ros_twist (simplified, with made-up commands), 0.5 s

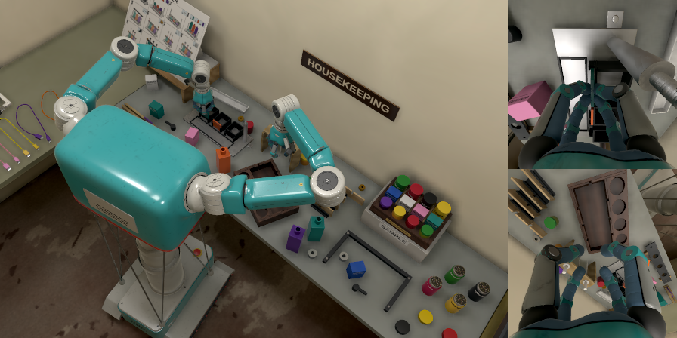R 363 -321 269, -1 -1 -100, 7 100 -1, 35, tips 0 -24 123, 24 0 123, 0 24 123, -24 0 123. L 516 102 68, -1 -1 -100, 82 57 -1, 4, tips 0 9 122, 9 0 122, 0 -8 123, -9 0 122. Base. Camera -520 -675 1545, 50 25 -83, 50 -86 4

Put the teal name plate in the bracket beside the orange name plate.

right_twist: {linear: {x: 0.000, y: 0.000, z: 0.000}, angular: {x: 0.00, y: 0.00, z: 0.00}}
right_gripper: {position: 0.035}
right_thumb: {thumb_x: 0.000, thumb_y: 0.000, thumb_z: 0.000}
right_index: {index_x: 0.000, index_y: 0.000, index_z: 0.000}
right_middle: {middle_x: 0.000, middle_y: 0.000, middle_z: 0.000}
right_ring: {ring_x: 0.000, ring_y: 0.000, ring_z: 0.000}
left_twist: {linear: {x: 0.000, y: 0.001, z: -0.024}, angular: {x: 0.00, y: 0.00, z: 0.00}}
left_gripper: {position: 0.000}
left_thumb: {thumb_x: 0.000, thumb_y: 0.000, thumb_z: 0.000}
left_index: {index_x: 0.000, index_y: 0.000, index_z: 0.000}
left_middle: {middle_x: 0.000, middle_y: 0.000, middle_z: 0.000}
left_ring: {ring_x: 0.000, ring_y: 0.000, ring_z: 0.000}
cmd_vel: {linear: {x: 0.000, y: 0.000}, angular: {z: 0.000}}
